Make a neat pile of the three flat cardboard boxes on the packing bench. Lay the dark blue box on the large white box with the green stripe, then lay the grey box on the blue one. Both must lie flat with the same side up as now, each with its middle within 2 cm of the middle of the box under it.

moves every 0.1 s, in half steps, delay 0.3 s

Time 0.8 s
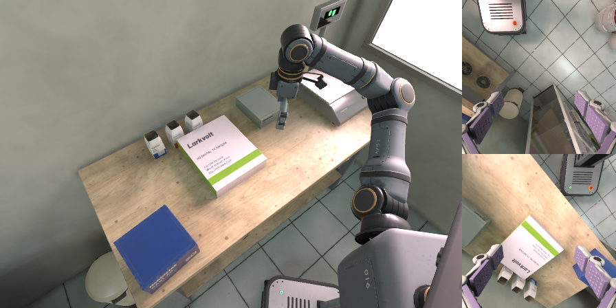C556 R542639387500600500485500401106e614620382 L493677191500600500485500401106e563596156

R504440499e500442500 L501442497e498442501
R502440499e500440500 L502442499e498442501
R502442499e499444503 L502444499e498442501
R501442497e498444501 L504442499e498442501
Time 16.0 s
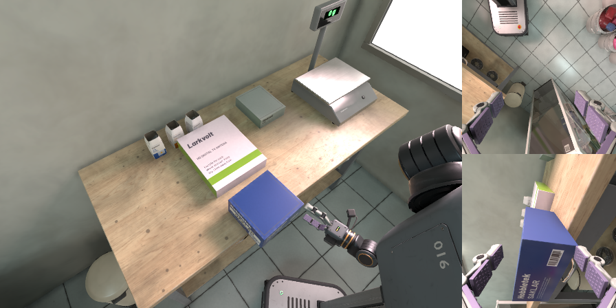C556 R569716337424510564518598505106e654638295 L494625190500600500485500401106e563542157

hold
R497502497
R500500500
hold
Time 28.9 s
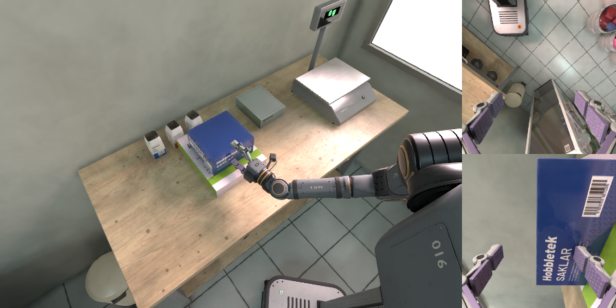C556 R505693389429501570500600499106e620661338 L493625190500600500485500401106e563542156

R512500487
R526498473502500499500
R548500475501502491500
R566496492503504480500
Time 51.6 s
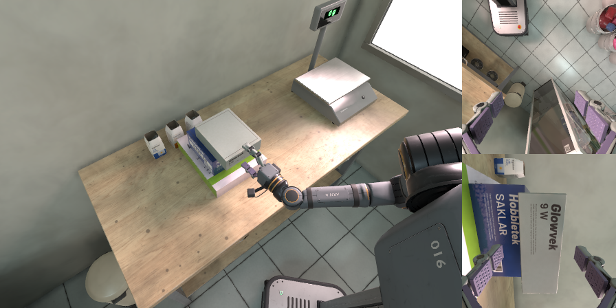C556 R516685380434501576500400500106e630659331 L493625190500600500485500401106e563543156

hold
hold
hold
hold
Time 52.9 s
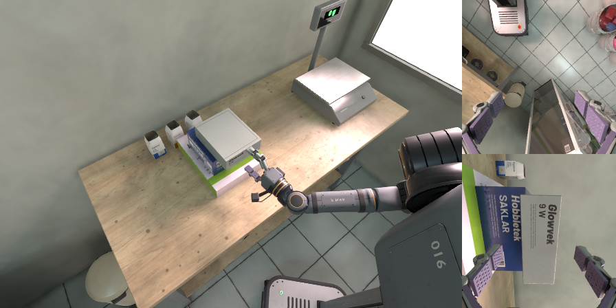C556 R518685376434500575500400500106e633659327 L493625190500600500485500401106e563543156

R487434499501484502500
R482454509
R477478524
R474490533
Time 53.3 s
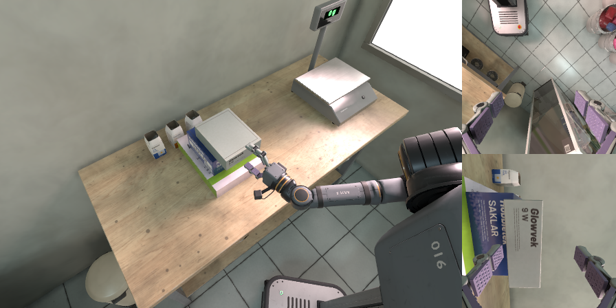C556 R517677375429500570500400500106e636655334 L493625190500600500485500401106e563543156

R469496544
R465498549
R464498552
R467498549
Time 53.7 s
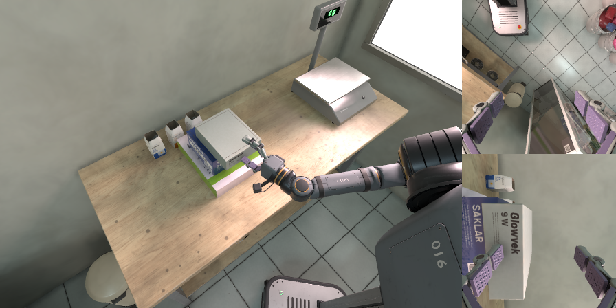C556 R514671378426500567500400500106e635652344 L493625190500600500485500401106e563543156

R479498534
R490498519
hold
hold
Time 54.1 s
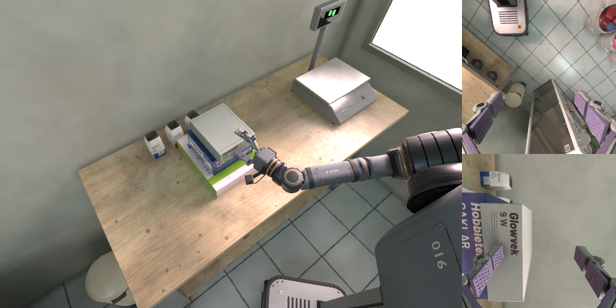C556 R508671385426500567500400500106e629651351 L493625190500600500485500401106e563543156

hold
hold
R514500486
R525498469
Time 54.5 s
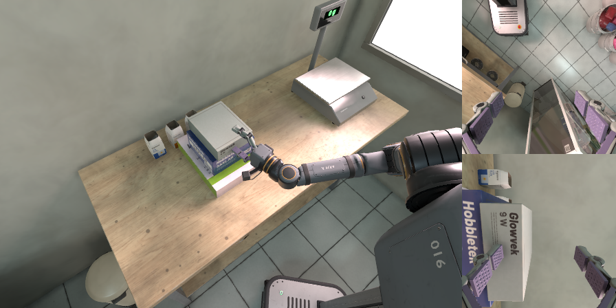C556 R506671388426500567500400500106e627651353 L493625190500600500485500401106e563543156

R541496450499500503500
R550490440497502508500
R560484432492506514500
R563478434488510519500
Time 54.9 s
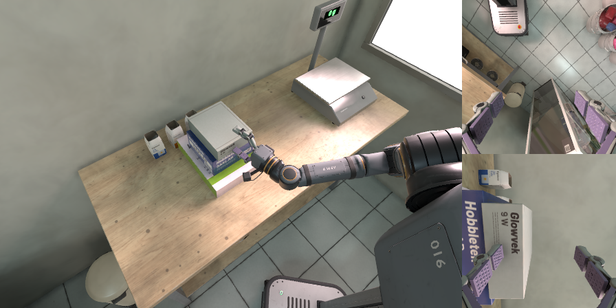C556 R508671386426500567500400500106e629651352 L493625191500600500485500401106e563543156

R555478443487510518500
R542482458490508514500
R526488477
R514494491498502505500
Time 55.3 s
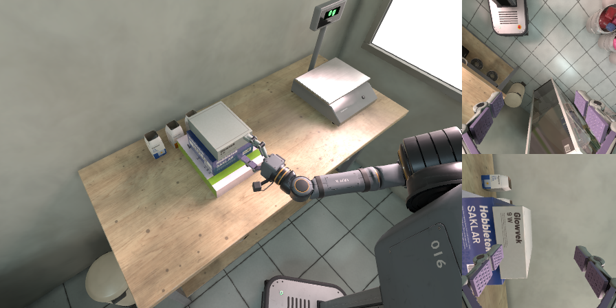C556 R516669376428498569506400503106e636652340 L493625190500600500485500401106e563543156

hold
hold
hold
hold
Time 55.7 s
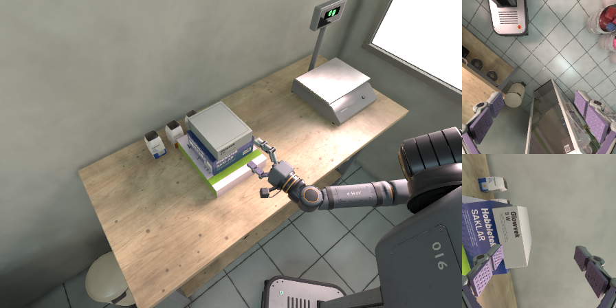C556 R521667371431497572512401507106e641653330 L493625190500600500485500401106e563543157

hold
hold
hold
hold
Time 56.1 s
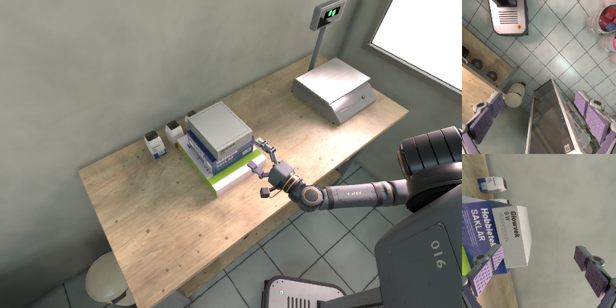C556 R522667371431497572512401508106e641653330 L493625190500600500485500401106e563543156

hold
hold
hold
hold
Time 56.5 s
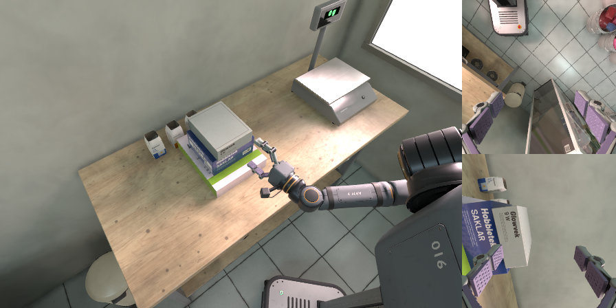C556 R521667371431497572512401507106e641653330 L493625190500600500485500401106e563543156

hold
hold
hold
hold
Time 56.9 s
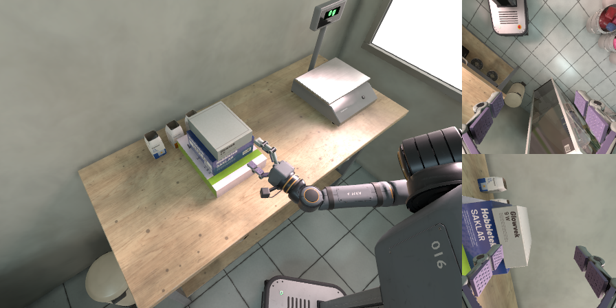C556 R522667371431497572512401507106e641653330 L493625190500600500485500401106e563543156

done
